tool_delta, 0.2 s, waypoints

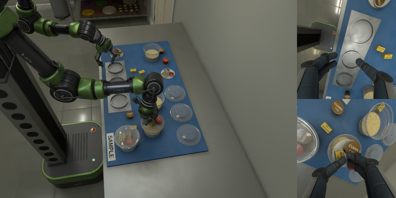R 30 842 556, 16 96 22, 55 -27 79, 0, tips 0 -8 145, 12 7 146, -12 7 146. L -226 837 940, 0 100 0, 94 0 35, 45, tips 0 31 145, 12 -30 146, -12 -31 147. Base. Camera 985, 1 78 63, 100 -2 0

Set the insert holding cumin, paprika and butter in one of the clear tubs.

R500499504501501500501t500510496i500492496m500492496 L500500500500500500499t500500500i500500500m500500500 B500500500
